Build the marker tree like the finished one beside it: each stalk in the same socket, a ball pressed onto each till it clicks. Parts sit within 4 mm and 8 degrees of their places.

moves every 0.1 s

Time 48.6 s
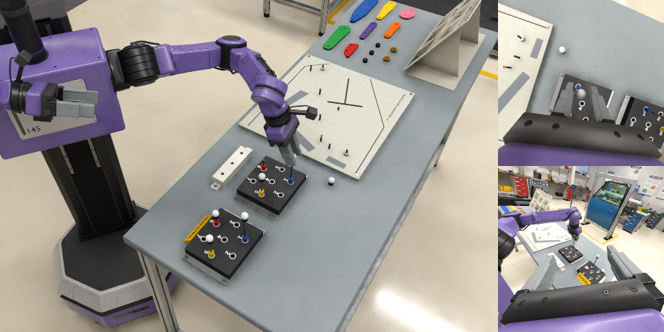C549 R415671444596525513522460411094e281652414 L529736463533593485458500409031e485709547

L500500500
hold
hold
hold
hold
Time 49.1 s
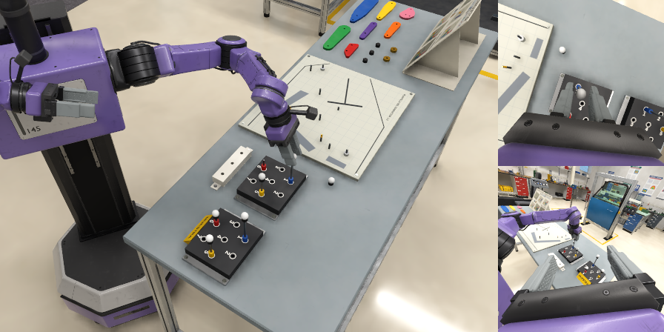C549 R415671444596525513522460411094e281652414 L529736463533593485458500409031e485709547

hold
hold
hold
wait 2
L500495500
L500489500
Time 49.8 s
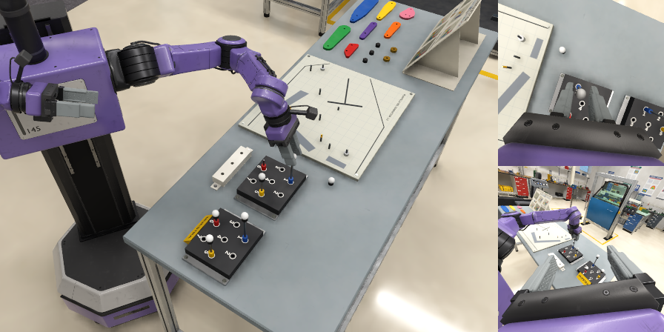C549 R415671444596525513522460411094e281652414 L529736463533593485458500409031e485709547

L500480500
L501475501
L506480502500499500500
L513492504500498500500
L522510507501496501500
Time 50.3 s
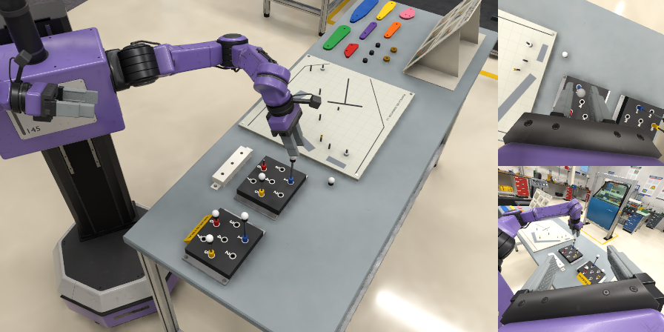C549 R415671444596525513522460411094e281652414 L531728463533593485459500409031e487706545

L529525508501496501500
L535536510501495501500
L538541511500494501500
L537542511500495501500
L534540509500496500500
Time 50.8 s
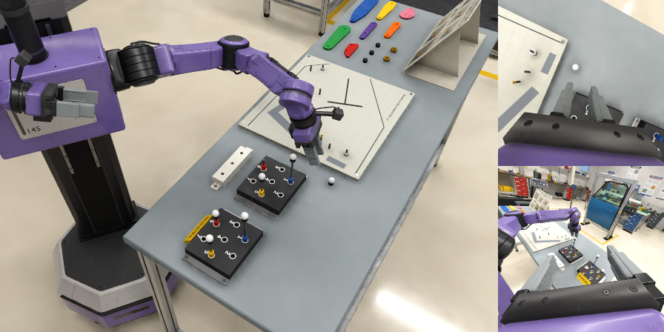C549 R415671444596525513522460411094e281652414 L547743468532594489467500406031e487708544

L526535505500497500500
L518530502
L510522500
L506514499
L502506499
